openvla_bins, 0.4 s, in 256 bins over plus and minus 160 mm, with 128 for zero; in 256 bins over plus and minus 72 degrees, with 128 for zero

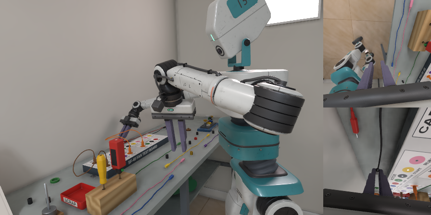R -259 208 1367, -39 83 -40, 81 10 -58, 11. L 58 131 731, 16 89 43, -94 0 35, 24. Base. Camera 1324, -6 -98 -17

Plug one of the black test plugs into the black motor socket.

132 77 129 163 92 136 0 128 128 128 128 128 128 48 128 128 128
